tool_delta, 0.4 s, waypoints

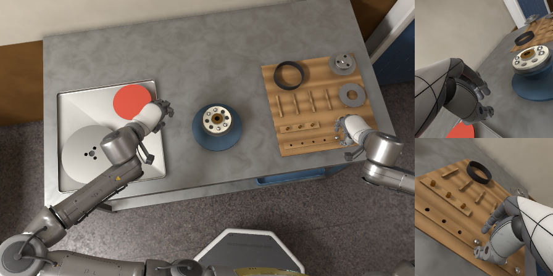R 436 1093 346, 0 100 0, -20 0 98, 16, tips 15 28 134, 16 74 135, 7 47 80, -11 44 71. L -154 1025 385, 18 94 29, -49 34 -80, 22, tips 15 -32 134, 25 -70 136, 6 -69 136, -11 -70 131. Base. Camera 1138, -1 95 30, 100 2 0

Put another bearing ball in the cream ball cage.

R502500514500500500493t501505500i500495500m500501500r500500500 L500500500t500500500i500501500m500499500r500500500 B500500500
